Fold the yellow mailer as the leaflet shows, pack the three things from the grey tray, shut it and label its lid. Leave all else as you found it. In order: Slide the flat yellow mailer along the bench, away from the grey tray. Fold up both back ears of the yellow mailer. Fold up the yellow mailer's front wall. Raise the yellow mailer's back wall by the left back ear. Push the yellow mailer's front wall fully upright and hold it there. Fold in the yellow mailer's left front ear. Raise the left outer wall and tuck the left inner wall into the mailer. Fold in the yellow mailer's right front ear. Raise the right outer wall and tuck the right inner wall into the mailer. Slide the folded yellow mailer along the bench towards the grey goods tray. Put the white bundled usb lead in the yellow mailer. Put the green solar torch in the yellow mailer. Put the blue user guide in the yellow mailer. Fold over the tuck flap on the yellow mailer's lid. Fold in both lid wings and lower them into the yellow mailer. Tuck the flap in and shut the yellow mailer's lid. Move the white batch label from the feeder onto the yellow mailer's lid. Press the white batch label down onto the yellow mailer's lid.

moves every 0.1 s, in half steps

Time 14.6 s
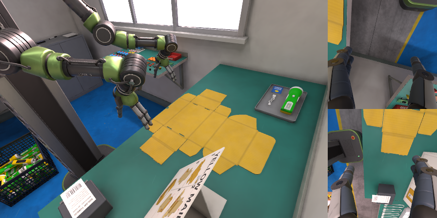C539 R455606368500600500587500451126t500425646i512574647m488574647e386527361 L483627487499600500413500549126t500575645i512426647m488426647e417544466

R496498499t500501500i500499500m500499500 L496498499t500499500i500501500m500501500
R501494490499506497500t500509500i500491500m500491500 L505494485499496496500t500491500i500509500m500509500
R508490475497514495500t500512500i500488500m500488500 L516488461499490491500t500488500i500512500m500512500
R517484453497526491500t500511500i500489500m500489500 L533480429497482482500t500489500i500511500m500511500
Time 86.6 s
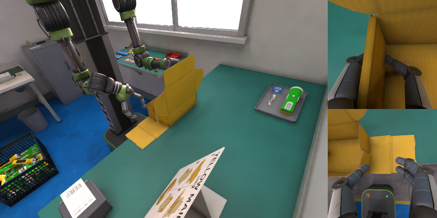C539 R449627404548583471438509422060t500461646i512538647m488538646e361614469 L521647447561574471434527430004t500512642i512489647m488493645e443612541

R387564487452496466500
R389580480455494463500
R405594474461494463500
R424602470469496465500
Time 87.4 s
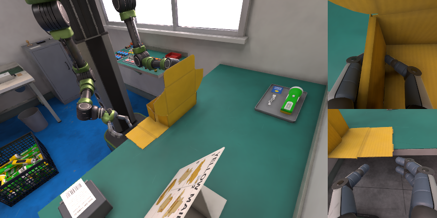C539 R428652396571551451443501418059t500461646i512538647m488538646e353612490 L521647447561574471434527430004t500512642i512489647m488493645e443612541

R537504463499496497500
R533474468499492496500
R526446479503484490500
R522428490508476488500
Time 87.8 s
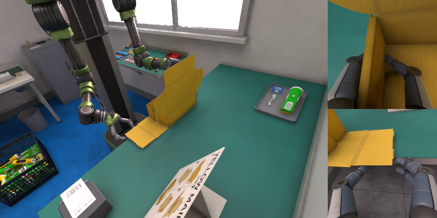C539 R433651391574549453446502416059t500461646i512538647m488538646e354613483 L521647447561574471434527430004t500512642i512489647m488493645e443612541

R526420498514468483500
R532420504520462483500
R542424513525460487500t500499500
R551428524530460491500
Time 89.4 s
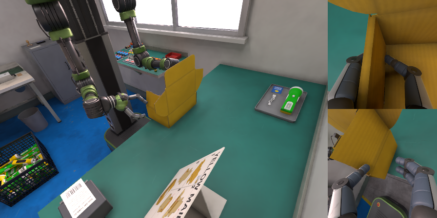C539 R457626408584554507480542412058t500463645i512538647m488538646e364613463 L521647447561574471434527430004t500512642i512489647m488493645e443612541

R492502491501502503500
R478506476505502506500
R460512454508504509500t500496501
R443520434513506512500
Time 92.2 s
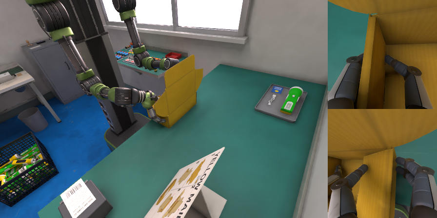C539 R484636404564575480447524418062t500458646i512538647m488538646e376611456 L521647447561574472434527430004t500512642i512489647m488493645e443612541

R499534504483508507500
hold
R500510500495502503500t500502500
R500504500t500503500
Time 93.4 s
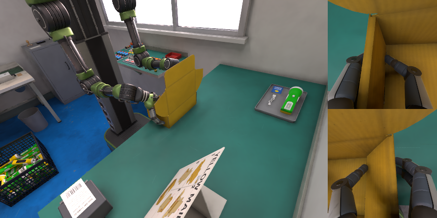C539 R483643405552577462436506424057t500458646i512532647m488533646e373612461 L521647447561574472434527430004t500512642i512489647m488493645e443612541

R491516501479522519500i500495500m500495500
R492510498486516512500i500495500m500495500
R493504496494506505500i500494500m500501500
R494502494500500500500i500494500
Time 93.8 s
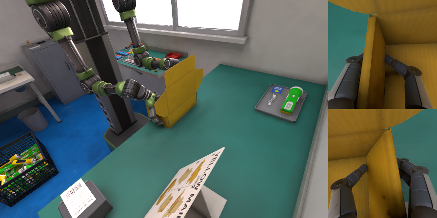C539 R482644404543577453430496429052t500458645i512526647m488529647e373612463 L521647447561574472434527430003t500512642i512489647m488493645e443612540

R494500492504494495500i500494500m500502500
R492500491507492492500i500494500
R493498489509490490500t500501500i500494500
R493496489509488490500t500501500i500499500
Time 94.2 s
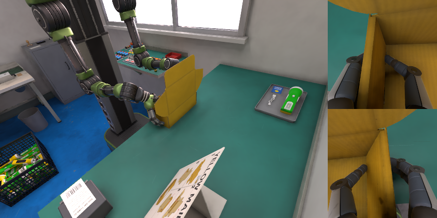C539 R481644403548577458433502426051t500457646i512520647m488531647e372613462 L521647447561574472434527430003t500512642i512489647m488493645e443612541

R495496490509488490500t500511499i500494498m500492499
R494496492509488490500t500522496i500487494m500485496
R494498492509492492500t500529493i500482492m500480494
R495498494506494495500t500521494
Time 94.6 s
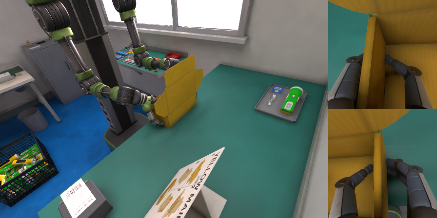C539 R480644402554577465438509422023t500474643i512514644m488515642e372612461 L521647447561574471434527430003t500512642i512489647m488493645e443612541

R497498497500500500500t500515496i500480493m500487497
R497498501495504503500t500514496i500478493m500489498
R499500504491510508500t500516496
R499502504488512511500t500519495i500478492m500489497
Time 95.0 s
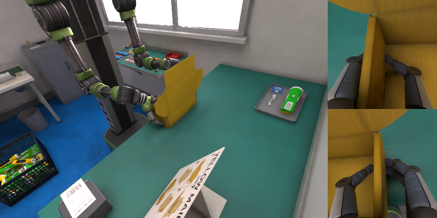C539 R480644401552577462435506424020t500474643i512511646m488512643e372612461 L521647447561574471434527430003t500512642i512489647m488493645e443612541

R501504504485510514500t500520494i500477490m500489496
R499506502485508514500m500487495
R499506502488504511500
hold
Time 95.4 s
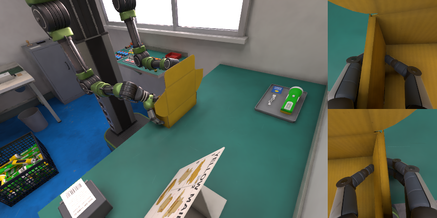C539 R480644402545577454432497427020t500475643i512512647m488512644e372612462 L521647447561574471434527430003t500512642i512489647m488493645e443612540

Ri500475488
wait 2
R501506503502500501500t500509498i500487495m500493497
R506504508503500499500t500501500i500499500m500500501
R509502511505500497500t500498500i500501500m500501500
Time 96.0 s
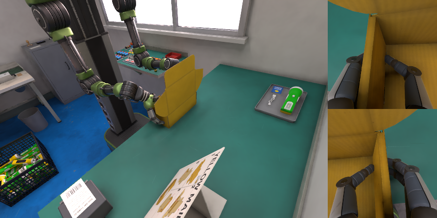C539 R480643402545577454432497427021t500475643i512513648m488514645e372612462 L521647447561574472434527430003t500512642i512489647m488493645e443612540

R510502514t500497500i500502499m500502499
R510504514503502499500t500495500i500502499m500502499
R509506511497504501500t500492501i500507499m500509500
R509508511497506503500t500491502i500512498m500510500
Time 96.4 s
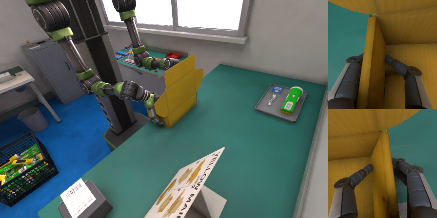C539 R481644403545577455431498428035t500470643i512521648m488522646e372613463 L521647447561574471434527430003t500512642i512489647m488493645e443612540

R507508511494506505500t500491502i500512498m500510500
Rt500493502i500510498m500508500
R503504505497504503500t500499501i500499500m500502501
R503504505t500511499i500489499m500492499
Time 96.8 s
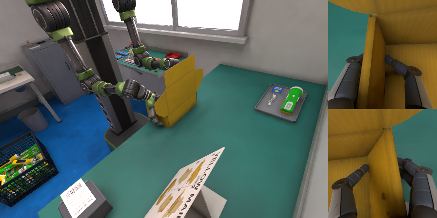C539 R482644404544577453430496429054t500460646i512532646m488532646e373612463 L521647447561574471434527430003t500511642i512489647m488493645e443612540

Rt500522495i500481497m500483497
Rt500529491i500478494m500478494
Rt500517494i500484495m500486496
Rt500500501i500492498m500493499
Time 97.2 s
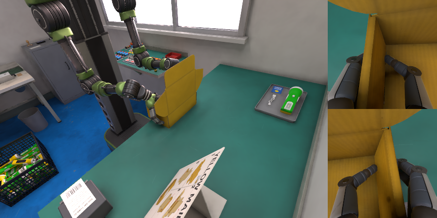C539 R482644404543577453429495429024t500481641i512522645m488523645e373612463 L521647447561574471434527430003t500511642i512489647m488493645e443612541

Rt500492503i500495499m500497499
Rt500490504i500498500m500499500
R503500505501500498500t500497501i500490497m500492498
R498498499501498496500t500511496i500484494m500485495
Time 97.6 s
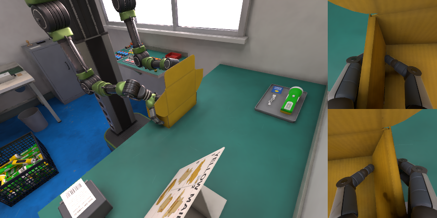C539 R482644404543577453429495429034t500473644i512523646m488524646e373612463 L521647447561574471434527430003t500511642i512489647m488493645e443612540

R495498494504496495500t500516494i500482493m500483494
R495496494506492494500t500519493i500477492m500479493
R495496494509490492500t500515496i500478493m500480494
R495496494509488490500m500481494
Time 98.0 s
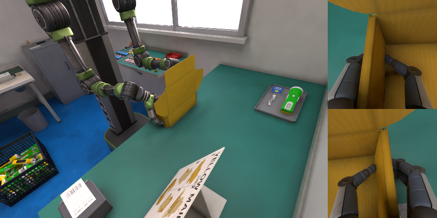C539 R481644403546577456432500427020t500480642i512518644m488518644e372613462 L521647447561574471434527430003t500512642i512489647m488493645e443612541

R495496494510488488500
R497494495510488488500t500514494m500484494
R497494495509488490500t500515494i500483494
R497494495507490492500i500484494m500486495
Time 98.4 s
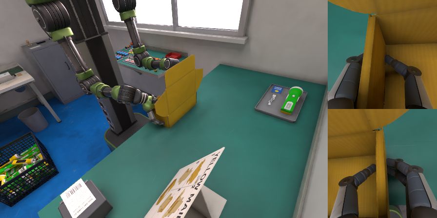C539 R480644402552577463436507423018t500480643i512515644m488515644e372612461 L521647447561574472434527430003t500512642i512489647m488493645e443612541

R497496497502494494500t500518493i500482493m500484494
R498498499498500499500t500518493i500483494
R499500502492506504500t500518493m500485495
R501502504489510507500i500484494m500485495
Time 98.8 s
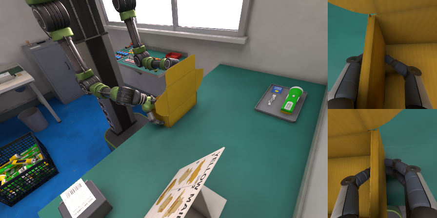C539 R480644401553577464437507423007t500486642i512510644m488511644e372612461 L521647447561574471434527430004t500512642i512489647m488493645e443612541

R500502506486512510500i500483493m500485494
R502504507484510512500t500512495i500483493m500484494 Li500523489
R503504505484508512500
Rt500514495i500483493
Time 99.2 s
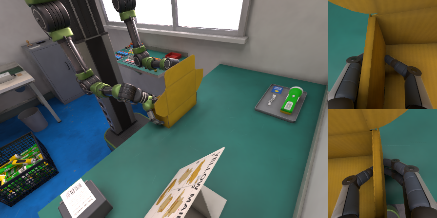C539 R479644401546578457433499426004t500487642i512508644m488508644e372612462 L521647447561574471434527430003t500511642i512489647m488493645e443612541

Rt500515494i500483492m500485493
hold
hold
R503500503494502498500t500513495i500485494m500486494
R503500505493502496500t500510496i500488495m500489495
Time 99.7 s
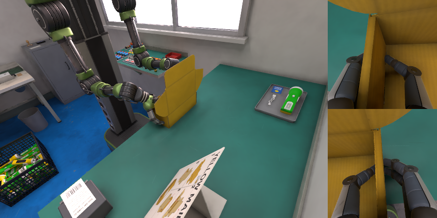C539 R479644401545578456433496426004t500487643i512508645m488508645e372612462 L521647447561574471434527430003t500511642i512489647m488493645e443612541

R503504505492502493500t500507498i500489496m500491496
R503510505t500505498m500492496
R503520505t500504499i500490496m500493497
R503528505t500503499m500494497
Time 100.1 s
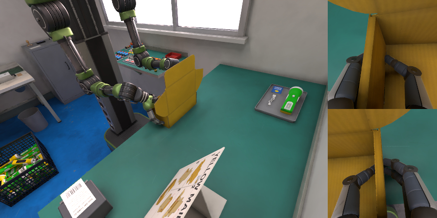C539 R479644401546577455433497426005t500486643i512508646m488508645e372612462 L521647447561574471434527430003t500512642i512489647m488493645e443612541

R503534505t500505498i500494497m500495498
R503540505493502496500m500496498
R503544505t500504499i500494498
R503546503i500494498
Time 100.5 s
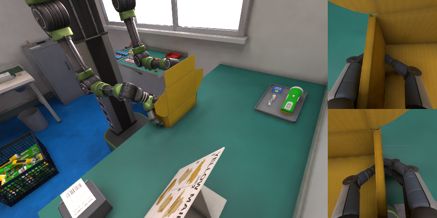C539 R479645401545577456433497426005t500487643i512509645m488509645e372612462 L521647447561574471434527430004t500512642i512489647m488493645e443612540

R501546503m500496499
R501546503t500503499
Ri500494498
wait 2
L498498499497500501500t500491496i500512495m500507497
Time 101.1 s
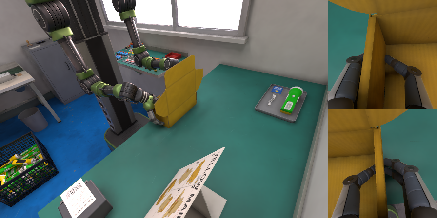C539 R479645401545578456433497426005t500487643i512509646m488509645e373612461 L521647447561574471434527430004t500512642i512489647m488493645e443612540

L499486497497500503500t500499500i500501500m500501500
L501474496492500506500t500501500i500499500m500499500
L504468495487500508500t500503500i500498500m500498500
Ri500493498m500495498 L505474497477500512500t500504500i500497499m500497499
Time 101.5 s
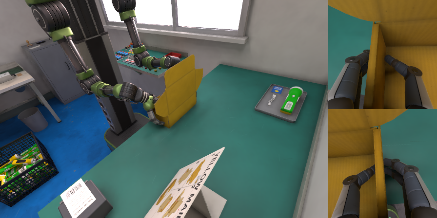C539 R479645401545578456433497426005t500487643i512509646m488509645e373612461 L521643447559574468434522428009t500514643i512486648m488489646e444612540

L506490502474502517500
L506506502476502516500t500501500
Rt500504499 L508518502482500511500t500497500
L504526499t500499500i500496500m500496500
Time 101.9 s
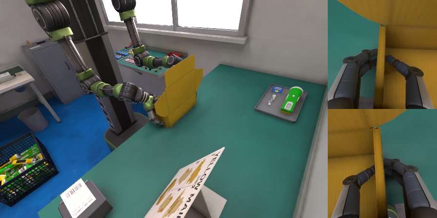C539 R479645401545578456433497426005t500487643i512509646m488509645e373612461 L521644447553574459432508427012t500515643i512484647m488488645e443612543

L504532499t500502502m500494501
L503536499t500504502
L503542499
L503546499t500503501m500498501
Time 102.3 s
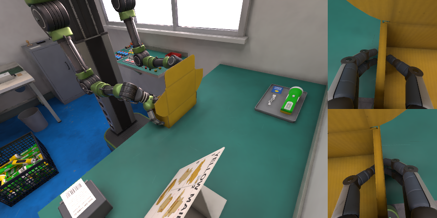C539 R479645401545578456433497426005t500486643i512509646m488509645e373612461 L521645447551575459433506426019t500518645i512481647m488483646e444612542

L504548499
L505548497
Lm500499500
hold
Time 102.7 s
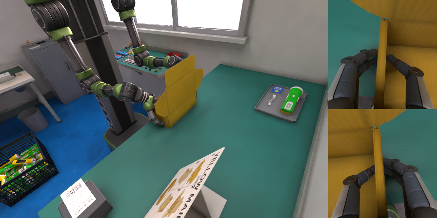C539 R479645401545578456432497426005t500486643i512509646m488509645e373612461 L520645447550577461433506426021t500519645i512481647m488481646e445612541

hold
hold
R503532503494502492500t500503499i500495498m500496499 L508530496492502493500t500496500i500505500m500504500
R501520503496502492500t500501500i500496499m500497500 L508518496489502496500
R502508501498500493500m500498500 L508506496487502500500t500496500i500505500m500504500
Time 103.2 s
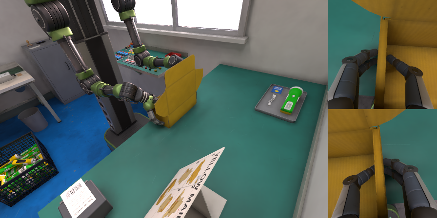C539 R479645401544578457432498426005t500486643i512509646m488509645e373612461 L520645447548578461432505427018t500518645i512482647m488482646e445612541

R502498501498500493500t500500501i500497499 L509496497487502500500t500496500i500506500m500505500
R502496501498500493500 L509494499489502501500t500496500i500506500
Ri500497499m500498499 Lt500496500i500506500m500505500
Rt500500499m500499499 Lt500496500i500501499m500505500
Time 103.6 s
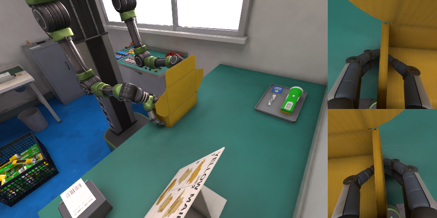C539 R480645401545578458432500427007t500485645i512509646m488510646e372613462 L522645447546578458432501427008t500513645i512488648m488488647e445612542

Ri500498499 Lt500501500m500502500
Rm500499500 Lt500497499i500505498m500502499
hold
hold
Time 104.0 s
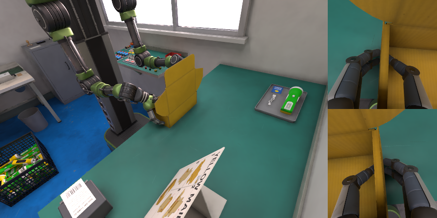C539 R480644401546577457432500427008t500485644i512509646m488510646e372613462 L522644447547577457432500427007t500513646i512489647m488488647e444612542

Rt500500501
R499502502 Li500504499
hold
Ri500497499m500498499
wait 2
Rt500506498i500493498m500494498 Lt500492496i500509497m500506497
R499500502t500514494i500487495m500488495 L498500499t500484492i500514494m500512494
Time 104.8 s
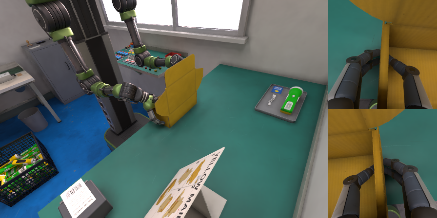C539 R480644401546577457432500427006t500486644i512509646m488509646e372613462 L522644447547577457432500427006t500511645i512489647m488489646e444612542

R499496502t500520490i500482492m500483492 L498494499t500478488i500520491m500517492
R499490502 L498490499m500517492
R499484502i500482491m500483492 L498484499
R499482502 L497482501t500481490
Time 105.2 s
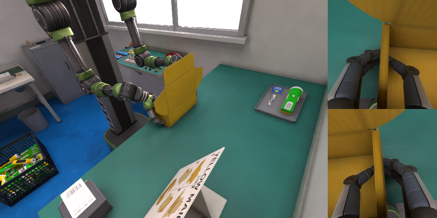C539 R480643401546577457432500427003t500487644i512508646m488508646e372613462 L522643447547577456432500427004t500510644i512489647m488489646e444612542

L497484501
R499490502
L498496499500500500500
L498498499
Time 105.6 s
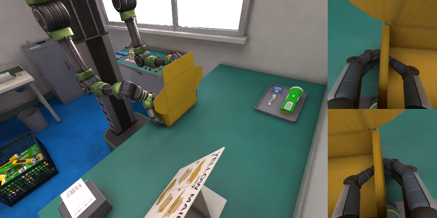C539 R480642401547577456432500427003t500487644i512508646m488508646e372613462 L522642447547577456432500427004t500510644i512489647m488490646e444612542

hold
hold
B502500500
B508499500
B517499500
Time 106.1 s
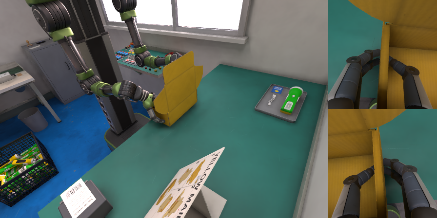C539 R480641401547577456432500427003t500487644i512508646m488508646e372613461 L522641446547576456432500427004t500510644i512489647m488490646e445612541

B526498500
B535497500
B543496500
B550495499
